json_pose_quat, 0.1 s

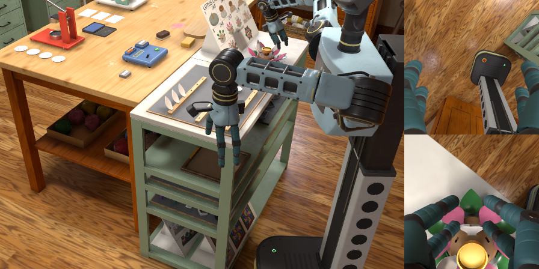R 123 -737 967, -40 -11 -91, -25 97 -1, 28, tips 19 -22 131, 19 22 131, -19 22 131, -19 -23 132. L 430 348 1190, 0 0 -100, 24 -97 0, 112, tips 19 66 131, 19 -66 131, -19 -66 131, -19 66 131. Base. Camera 491 1308 1918, -1 -81 -59, -100 -1 3
{"right": {"position": [0.123, -0.737, 0.967], "rotation": [0.211, 0.120, -0.970, 0.030], "gripper": 0.028, "thumb": [0.019, -0.022, 0.131], "index": [0.019, 0.022, 0.131], "middle": [-0.019, 0.022, 0.131], "ring": [-0.019, -0.023, 0.132]}, "left": {"position": [0.430, 0.348, 1.190], "rotation": [0.001, 0.992, 0.123, 0.000], "gripper": 0.112, "thumb": [0.019, 0.066, 0.131], "index": [0.019, -0.066, 0.131], "middle": [-0.019, -0.066, 0.131], "ring": [-0.019, 0.066, 0.131]}, "base": [0.000, 0.000, 0.000]}

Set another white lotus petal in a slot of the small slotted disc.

{"right": {"position": [0.124, -0.737, 0.961], "middle": [-0.019, 0.018, 0.131], "ring": [-0.019, -0.018, 0.131]}, "left": {"position": [0.431, 0.348, 1.190]}}
